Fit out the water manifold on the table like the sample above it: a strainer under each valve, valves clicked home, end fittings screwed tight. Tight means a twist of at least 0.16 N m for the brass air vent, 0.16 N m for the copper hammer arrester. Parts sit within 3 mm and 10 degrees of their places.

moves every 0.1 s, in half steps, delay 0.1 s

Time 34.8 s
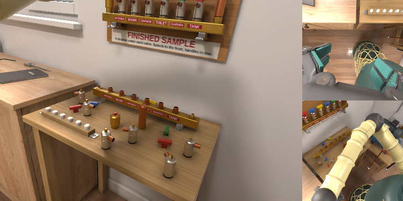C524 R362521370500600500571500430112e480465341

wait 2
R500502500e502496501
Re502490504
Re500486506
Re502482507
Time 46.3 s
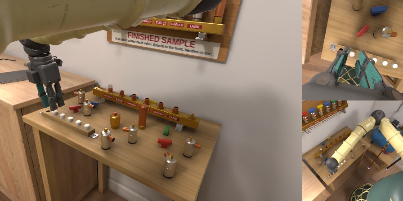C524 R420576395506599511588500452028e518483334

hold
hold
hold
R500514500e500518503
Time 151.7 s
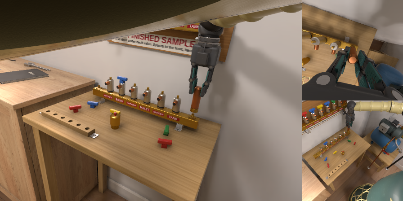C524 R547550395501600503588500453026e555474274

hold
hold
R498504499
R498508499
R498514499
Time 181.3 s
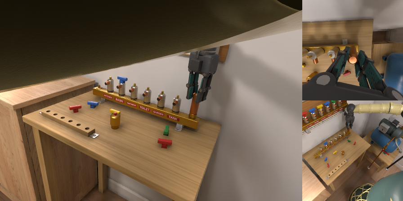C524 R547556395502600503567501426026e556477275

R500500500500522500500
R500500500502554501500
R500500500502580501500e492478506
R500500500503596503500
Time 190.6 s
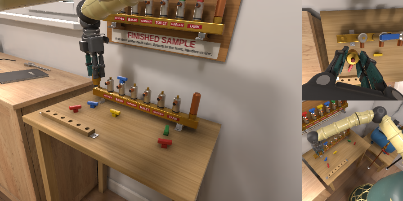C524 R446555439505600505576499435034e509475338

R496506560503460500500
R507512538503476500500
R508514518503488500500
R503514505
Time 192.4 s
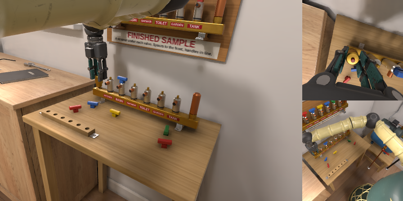C524 R446563449504600508588500453034e505483343

hold
hold
R500502497500532503500
R500502497502564504500
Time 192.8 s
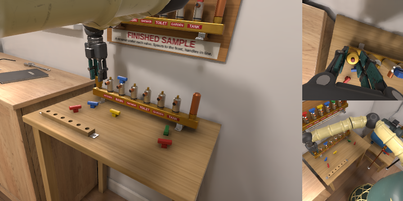C524 R446563449505600508579501439034e505483343

R500502497505582507500
R500502497505594510500
R500502497505600510500
R500500497508600509500
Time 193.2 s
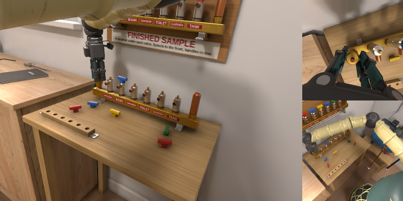C524 R446563449505600506529505404034e503480344

R500500497508600509500
R500500497508600509500
R501500496508600506500
R501500496508600506500
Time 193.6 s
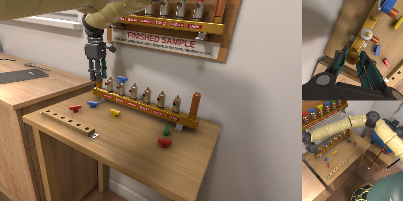C524 R446563449504600506455507411034e502477344

R501500496508602506500
R501500496508602506500
R501500496506604505500e486468498
R501500496505606507500
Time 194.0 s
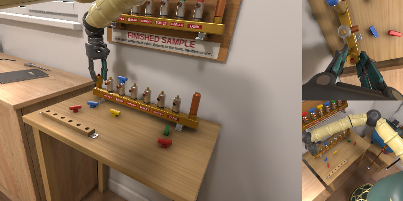C524 R446564449504600508402505479034e500472343

R501500496505604507500
R501500496505604507500
R500500497503606508500e477468502
R500498497503606508500
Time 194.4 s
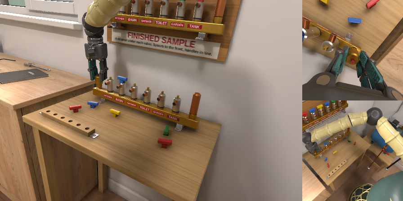C524 R446564449504600508417499555034e496465343

R500498497503604508500
R500498497505604510500
R500498497508604509500
R500496497508604509500
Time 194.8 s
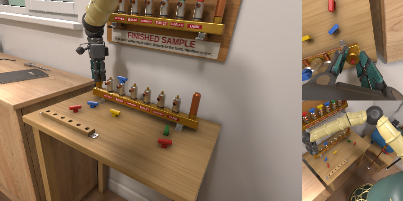C524 R446564449504600506481495598034e490460344

R500496497508606509500e470458495
R501496496509606508500
R501496496507592504500
R501496496506570502500
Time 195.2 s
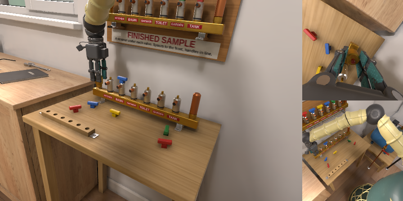C524 R446564449504600506545493589034e483453344

R501496496506542502500
R501496496504518501500
hold
hold
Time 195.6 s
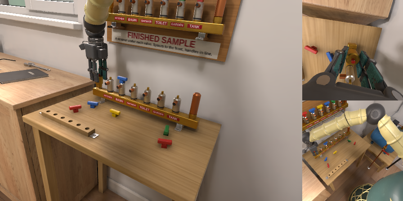C524 R446564449503600507562493578034e481451344

R501496496503500497514
R501496496503500497512
hold
hold
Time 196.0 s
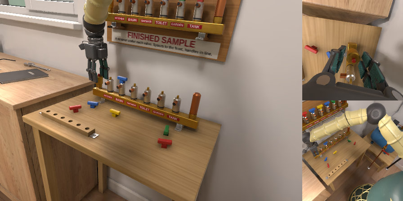C524 R447564448504600508562491578046e481450344

R499502502498494499500
R499500502497466497500
R500500500498438496500
R501500498497416495500
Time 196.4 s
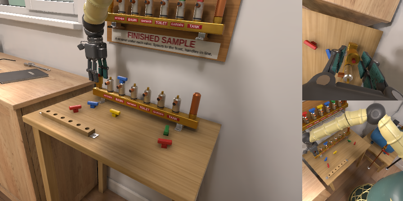C524 R446564449504600508540491591046e484453344

R500500500495404493500
R500500500497400492500
R500502500497398492500
R500500500495398493500e524528500
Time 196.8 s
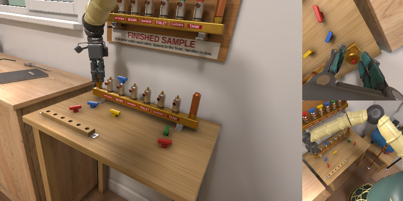C524 R447564448504600508465494593046e492460343

R500500500495400493500
R498500499495400490500
R500500500497398492500
R500502500495398493500
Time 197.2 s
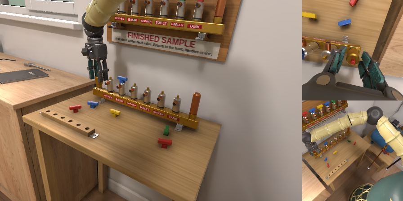C524 R446564448504600508409501542046e496466343

R500502500495398493500
R500500500494400492500
R500498500497400492500
R498500499497398492500
